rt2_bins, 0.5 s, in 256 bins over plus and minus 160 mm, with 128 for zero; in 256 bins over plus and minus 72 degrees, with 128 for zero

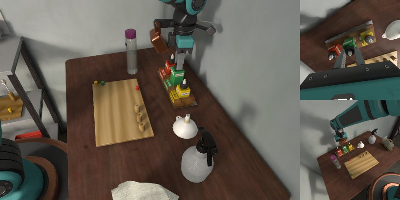R 702 -1 114, 0 0 -100, -46 -89 0, 27. Camera 291 -460 522, 39 60 -70, 85 -52 2

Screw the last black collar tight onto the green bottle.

0 128 128 128 128 128 31 195
